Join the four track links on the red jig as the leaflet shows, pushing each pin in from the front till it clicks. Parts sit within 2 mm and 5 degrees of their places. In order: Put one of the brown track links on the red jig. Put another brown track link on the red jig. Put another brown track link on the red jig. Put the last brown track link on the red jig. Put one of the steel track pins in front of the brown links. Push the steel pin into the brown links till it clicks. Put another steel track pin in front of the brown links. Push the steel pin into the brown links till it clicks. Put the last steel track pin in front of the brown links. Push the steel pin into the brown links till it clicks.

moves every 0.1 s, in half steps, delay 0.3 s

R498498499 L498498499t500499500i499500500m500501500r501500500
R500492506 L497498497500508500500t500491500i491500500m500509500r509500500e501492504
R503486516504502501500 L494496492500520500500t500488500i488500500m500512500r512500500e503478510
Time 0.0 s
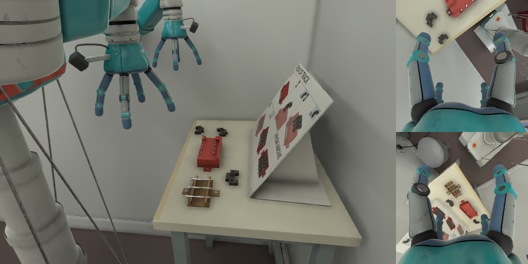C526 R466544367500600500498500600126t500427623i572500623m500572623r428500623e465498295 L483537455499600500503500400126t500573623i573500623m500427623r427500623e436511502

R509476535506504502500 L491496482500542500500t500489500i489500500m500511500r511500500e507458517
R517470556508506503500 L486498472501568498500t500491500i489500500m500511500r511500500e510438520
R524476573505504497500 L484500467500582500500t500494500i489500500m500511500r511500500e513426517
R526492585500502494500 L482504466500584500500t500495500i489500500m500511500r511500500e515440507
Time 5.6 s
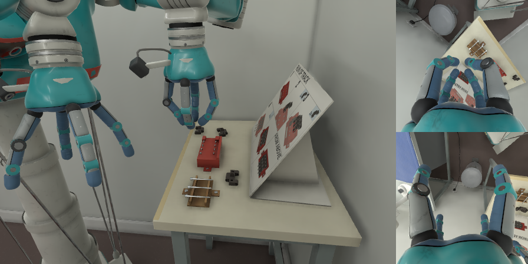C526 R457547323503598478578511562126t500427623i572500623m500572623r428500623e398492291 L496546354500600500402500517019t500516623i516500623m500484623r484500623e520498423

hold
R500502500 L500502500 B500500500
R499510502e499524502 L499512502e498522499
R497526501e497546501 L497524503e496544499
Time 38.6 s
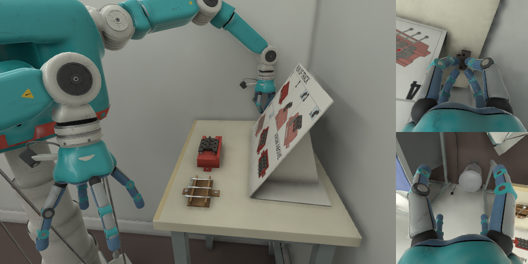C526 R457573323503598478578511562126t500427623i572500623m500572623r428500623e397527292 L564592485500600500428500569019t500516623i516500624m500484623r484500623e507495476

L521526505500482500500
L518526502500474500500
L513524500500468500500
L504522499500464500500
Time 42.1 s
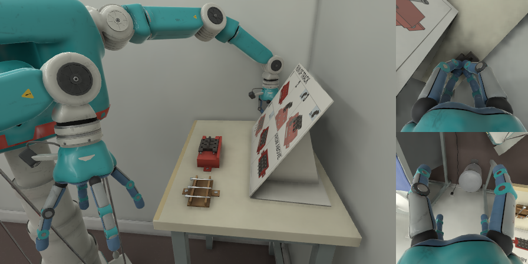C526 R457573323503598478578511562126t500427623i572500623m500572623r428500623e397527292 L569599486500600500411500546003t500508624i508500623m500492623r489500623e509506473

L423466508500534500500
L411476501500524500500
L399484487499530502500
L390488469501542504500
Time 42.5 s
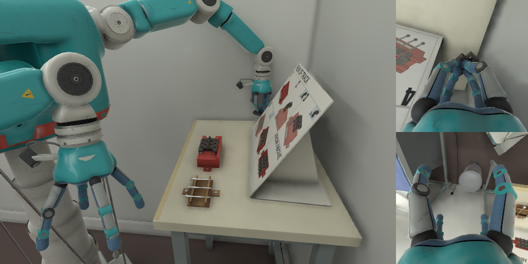C526 R457573323503598478578511562126t500427623i572500623m500572623r428500623e397527292 L557591488500600500431500573003t500508624i508500623m500492623r489500623e504489478

L393492447501560504500
L404494427499578504500
L416496412498590506500
L425498403497594508500
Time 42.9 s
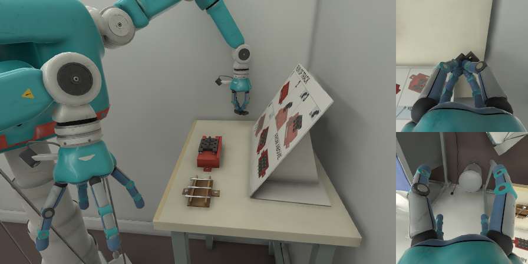C526 R457573323503598478578511562126t500427623i572500623m500572623r428500623e397527292 L535589481499600501458499591003t500508624i508500623m500492623r489500623e497474478

L436498396496592507500
L443498394496594507500e508512501
L450498392496594507500
L459498391494594506500
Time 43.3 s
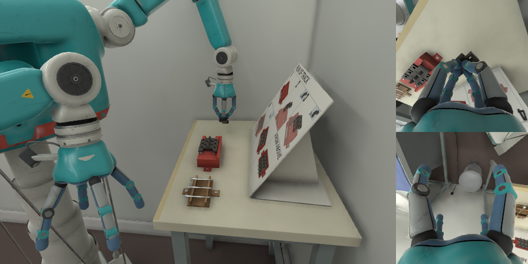C526 R457573323503598478578511562126t500427623i572500623m500572623r428500623e397527292 L518589460494600501526501597003t500508624i508500623m500492623r489500623e495469475

L465498397492594506500
L471496404492594506500
L478496416491588508500
L484498429491580508500
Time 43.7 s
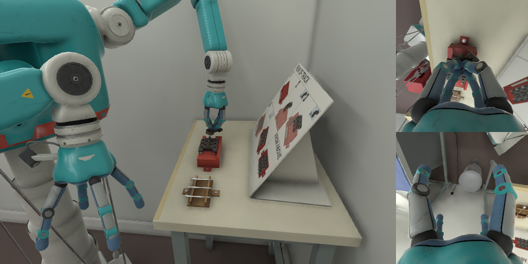C526 R457573323503598478578511562126t500427623i572500623m500572623r428500623e397527292 L509589436490600502583507555003t500508624i508500623m500492623r489500623e500477476

L488504447492562504500
L492510461493546502500t500491494i488501493m501511494r511501494
L496516480495528503500
L499516496497514501500
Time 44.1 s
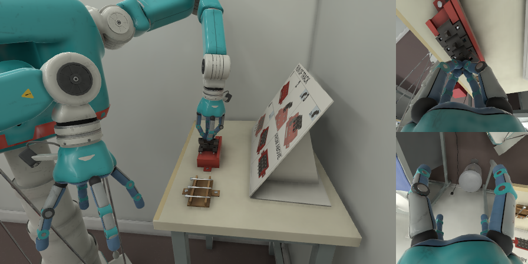C526 R457573323503598478578511562126t500427623i572500623m500572623r428500623e397527292 L505589420487599503599513499003t500508624i508500623m500492623r489500623e506490475

L499510502
hold
hold
hold
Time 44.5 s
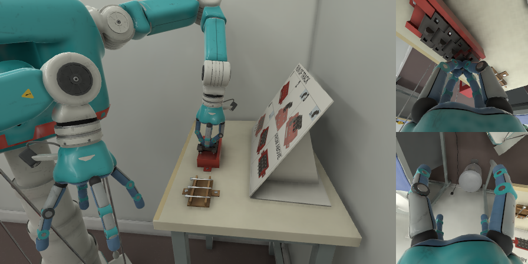C526 R457573323503598478578511562126t500427623i572500623m500572623r428500623e397527292 L504592418487599503598514484003t500508623i508500623m500492623r489500623e508496474

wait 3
L497502503
L496506505
L497508503t500491495i488501493m501511494r511501494
L499504502501500498500i488501493m501511494r511501494
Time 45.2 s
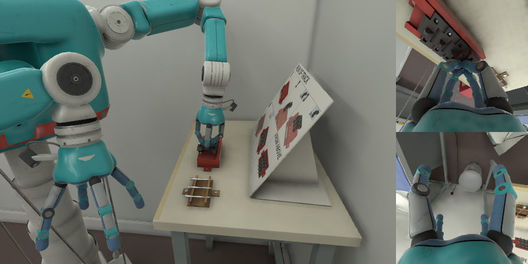C526 R457573323503598478578511562126t500427623i572500623m500572623r428500623e397527292 L504593418487599503598514485003t500508623i508500623m500492623r489500623e508496474

L502502501i488501493m501511494r511501494
L502500501i488501493m501511494r511501494
L502498501i488501493m501511494r511501494
L502498501499500496500i488501493m501511494r511501494
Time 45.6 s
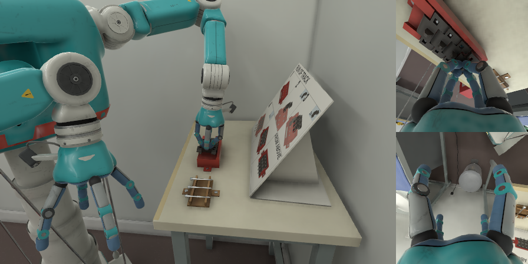C526 R457573323503598478578511562126t500427623i572500623m500572623r428500623e397527292 L504594418487599503598513485003t500508623i508500623m500492623r489500623e508497474

L499502502499500489500i488501493m501511494r511501494
L495504503498500487500i488501493m501511494r511501494
L493506502497500484500i488501493m501511494r511501494
L495508503497500484500i488501493m501511494r511501494
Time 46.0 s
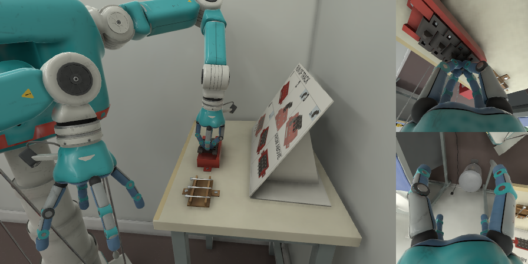C526 R457573323503598478578511562126t500427623i572500623m500572623r428500623e397527292 L505595418490599503598511485003t500508623i508500623m500492623r489500623e508497474

L496508501i488501494m502511494r511501495
L498504499499500497500i488501493m502511494r511501494
Li488501493m502511494r511501494
L499500502i488501493m502512493r512501493
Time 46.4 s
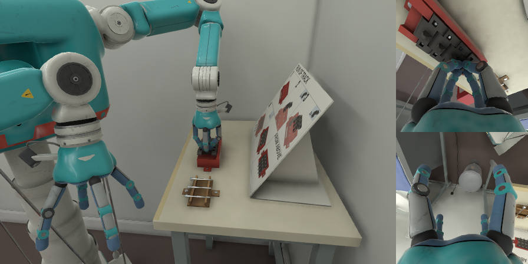C526 R457573323503598478578511562126t500427623i572500623m500572623r428500623e397527292 L504597419500600501599500484003t500508623i508500623m500492623r489500623e508498475

Li488501493m502511494r511501494
Lt500490494i487501492m502512492r513501493
Lt500492496i489501494m501510494r510501495
Lt500497498i496500498m500504498r504500498
L499498502t500501500i501500500m500499500r499500500
L499496502t500502500i502500500m500498500r498500500
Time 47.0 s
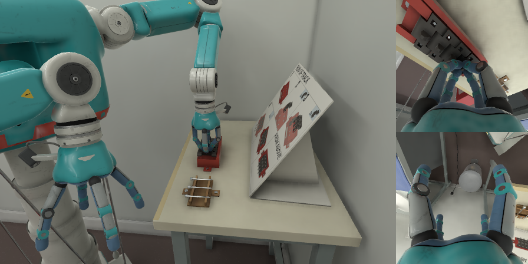C526 R457573323503598478578511562126t500427623i572500623m500572623r428500623e397527292 L504597418501600501599499484003t500508623i507500623m500492623r489500623e508498475

L499492502t500503500i504500500m500497500r497500500
L499478502m500497500
L498464499m500498500
L498472499t500501500i503500500m500498500r501500500
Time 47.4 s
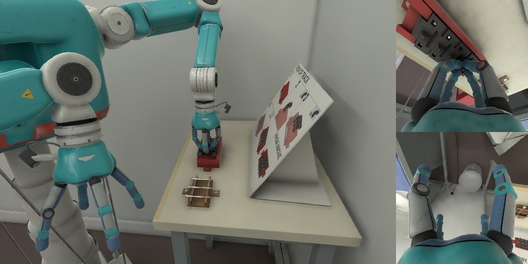C526 R457573323503598478578511562126t500427623i572500623m500572623r428500623e397527292 L504596419501600501599500484008t500511623i509500623m500490623r486500623e508498475

Lt500501500
hold
hold
hold
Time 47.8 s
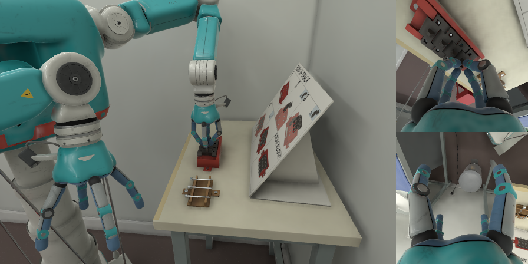C526 R457573323503598478578511562126t500427623i572500623m500572623r428500623e397527292 L504592419501600501599499484012t500513623i513500623m500487623r486500623e507493475

R499492502 L499492502
R499480502e499486502 L499482502e500486500
R499468502e499474504 L500470500e502476501
R500460500e497466503 L500460500e501468503
R498454499e499462504 L499452502e499460502
R497444501e499456502 L499444502e497450501
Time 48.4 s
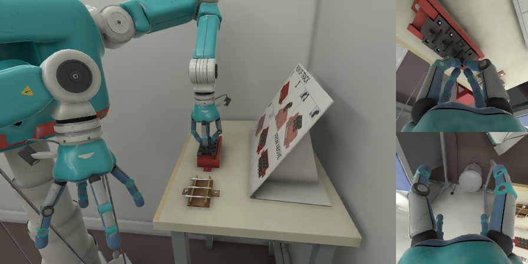C526 R457570323503598478578511562126t500427623i572500623m500572623r428500623e397524293 L504589418500600501599500484013t500513623i513500623m500487623r487500623e507490475

R497442501e499454502 L497442501e497448501
R499450502e499458502 L498450499e499456502
R499458502e499462502 L500456500e500462500
R500458500e499462502 L500458500e500462500
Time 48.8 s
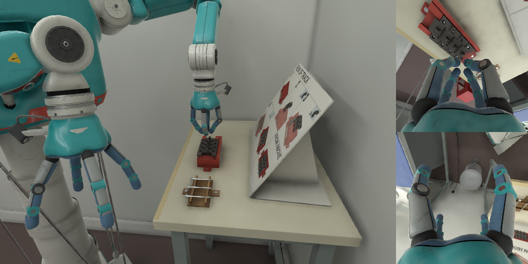C526 R457560323503598478578511562126t500427623i572500623m500572623r428500623e397514293 L504578419501600501599500484013t500513623i513500623m500487623r487500623e506479476

R500458500e499462502 L499458502e500462500
R499458502e499462502 L499458502e499462502
R499456502e499462502 L499456502e499462502
R499454502e499460502 L499456502e500460500
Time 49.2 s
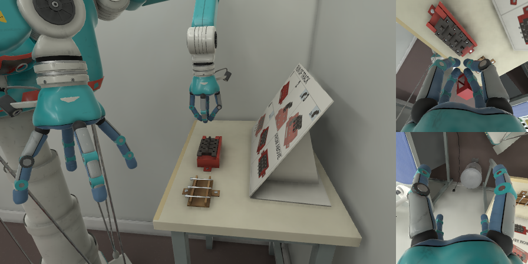C526 R457550323503598478578511562126t500427623i572500623m500572623r428500623e397506293 L504569418501600501599500484013t500513623i513500623m500487623r487500623e506470476

R498454499e499460502 L498454499e500460500
R498456499e499462502 L498456499e500462500
R499458502e499462502 L497458501e500462500
R499458502e499462502 L499456502e500460500
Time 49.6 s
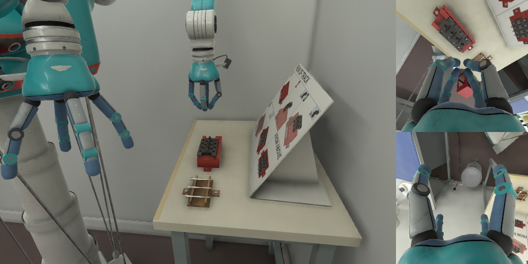C526 R457541323503598478578511562126t500427623i572500623m500572623r428500623e396497294 L504560419501600501599500484013t500513623i513500623m500487623r487500623e506461476

R499456502e499460502 L500454500e500460500
R497456501e499462502 L500456500e500462500
R497464501e497466501 L499464502e502468501
R499474502e497474503 L499474502e502478501
